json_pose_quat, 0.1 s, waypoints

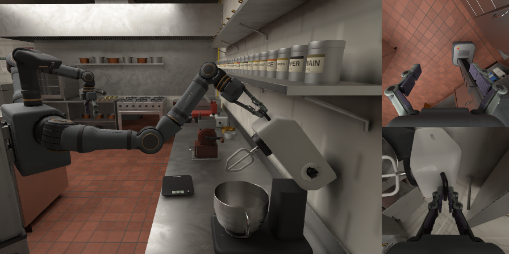R 576 -670 1401, 24 -81 -54, 41 -42 81, 10. L 402 337 1263, 0 0 -100, 0 -100 0, 106. Camera -145 -1065 1546, 68 69 -25, 71 -70 0
{"right": {"position": [0.576, -0.670, 1.401], "rotation": [0.480, 0.842, 0.246, 0.002], "gripper": 0.010}, "left": {"position": [0.402, 0.337, 1.263], "rotation": [0.000, -1.000, 0.000, 0.001], "gripper": 0.106}}

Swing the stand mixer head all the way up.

{"right": {"position": [0.577, -0.672, 1.402], "rotation": [0.484, 0.840, 0.246, 0.004], "gripper": 0.030}}
